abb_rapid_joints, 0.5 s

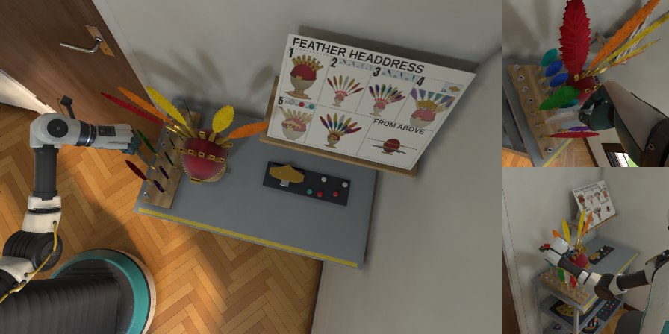R joints 40 12 70 -35 -98 53, 534 -446 280, -16 -16 -97, 31 -94 10, 0, tips 15 40 124, 17 53 125, 6 44 69, -10 40 62, -21 39 55. Torso joints 449. Base. Camera 207 -776 1171, 28 -2 -96, -2 -100 1
MoveAbsJ [39.5,11.5,69.8,-34.6,-97.5,53.2], vmax, fine, tool0;
g_MoveTo 0.0;
Set_thumb [15.1,40.3,123.7];
Set_index [16.9,53.4,125.0];
Set_middle [6.3,43.7,69.3];
Set_ring [-9.8,40.3,61.7];
Set_little [-20.7,39.3,55.3];
Set_torso [448.7];
Set_base [0.0,0.0,0.0];

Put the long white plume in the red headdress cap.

MoveAbsJ [42.4,12.1,72.1,-35.3,-101.1,49.6], vmax, fine, tool0;
Set_thumb [16.7,50.6,120.1];
Set_index [18.3,43.3,121.2];
Set_middle [6.3,43.8,64.5];
Set_ring [-9.7,41.2,57.3];
Set_little [-21.1,40.3,52.2];
Set_base [0.0,-0.1,0.0];
